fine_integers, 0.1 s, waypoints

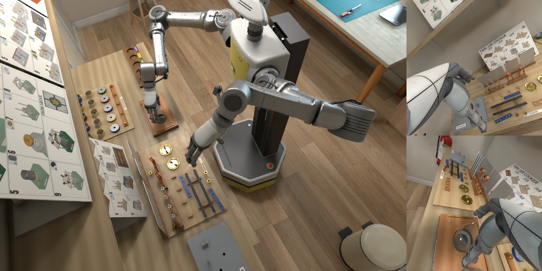R 563 -48 943, -5 4 -100, 40 92 2, 104, tips 9 -10 133, 25 111 135, 7 112 135, -11 43 73. L 423 441 1286, 0 0 -100, -96 -26 0, 104, tips 9 10 133, 25 -112 135, 6 -113 135, -11 -113 131. Base. Camera 495 854 2061, -9 -51 -85, -95 30 -8
56284,-4797,94265,-6218,-30204,-511,10370,879,-975,13310,2518,11108,13530,682,11246,13534,-1079,4266,7311,42337,44068,128644,-24945,19038,-12,10370,875,1003,13305,2487,-11243,13486,649,-11263,13530,-1133,-11327,13128,0,0,0

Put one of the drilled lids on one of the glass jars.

53620,-3193,94244,-7597,-30005,-422,8639,1069,187,13343,2552,10244,13556,680,10234,13514,-1113,4285,7168,42351,44092,128627,-24881,19129,14,10370,875,1003,13305,2488,-11243,13486,649,-11263,13530,-1133,-11327,13128,0,0,0
